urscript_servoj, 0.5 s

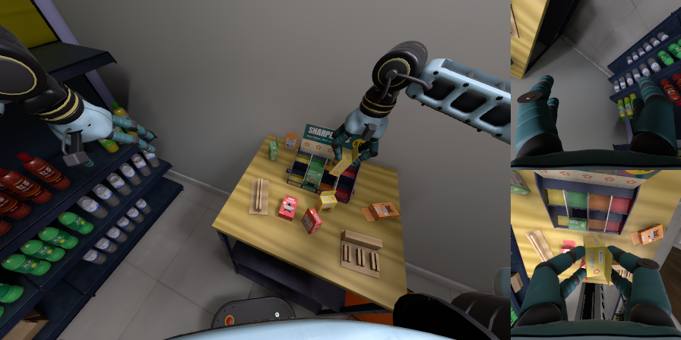R joints 107 67 -95 108 -82 97 -25, 451 -296 229, 3 0 -100, -40 -92 -1, 26, tips 19 -21 131, 19 21 131, -19 21 131, -19 -21 131. L joints 82 65 -55 120 83 -105 -28, 461 270 292, 34 3 -94, -20 98 -4, 112, tips 19 66 131, 19 -66 131, -19 -66 131, -19 66 131. Torso joints 729. Base. Camera 130 -8 575, 64 -7 -77, -10 -99 0
servoj([1.8594, 1.1621, -1.6503, 1.8907, -1.4250, 1.6863, -0.4301]) # right
rq_move(196) # right
set_thumb([0.019, -0.021, 0.131]) # right
set_index([0.019, 0.021, 0.131]) # right
set_middle([-0.019, 0.021, 0.131]) # right
set_ring([-0.019, -0.021, 0.131]) # right
servoj([1.4319, 1.1327, -0.9637, 2.0870, 1.4515, -1.8290, -0.4905]) # left
rq_move(0) # left
set_thumb([0.019, 0.066, 0.131]) # left
set_index([0.019, -0.066, 0.131]) # left
set_middle([-0.019, -0.066, 0.131]) # left
set_ring([-0.019, 0.066, 0.131]) # left
set_torso([0.729])
set_base([0.000, 0.000, 0.0000])

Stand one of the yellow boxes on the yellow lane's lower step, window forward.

servoj([1.8352, 0.8959, -1.6785, 1.7645, -1.4909, 1.6089, -1.0072]) # right
rq_move(230) # right
set_thumb([0.019, -0.018, 0.130]) # right
set_index([0.019, 0.017, 0.130]) # right
set_middle([-0.019, 0.018, 0.130]) # right
set_ring([-0.019, -0.018, 0.130]) # right
servoj([1.4326, 1.1329, -0.9628, 2.0868, 1.4530, -1.8296, -0.4907]) # left
set_base([0.000, 0.000, 0.0002])
